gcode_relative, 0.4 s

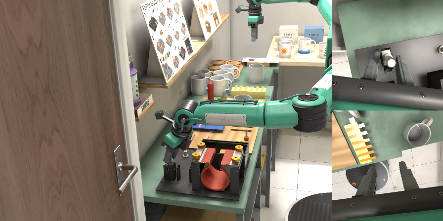R 529 -355 283, 0 0 -100, 1 -100 0, 43. L 614 644 102, 41 -11 -91, -26 -97 0, 29. Base. Camera 70 1851 849, 38 -84 -39, -92 -38 -7

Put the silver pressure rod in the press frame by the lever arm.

T1 G91 G1 X22.9 Y82.6 Z-46.7 A0.2 B0.0 C0.8 S29.9
T2 G91 G1 X-14.3 Y4.3 Z30.1
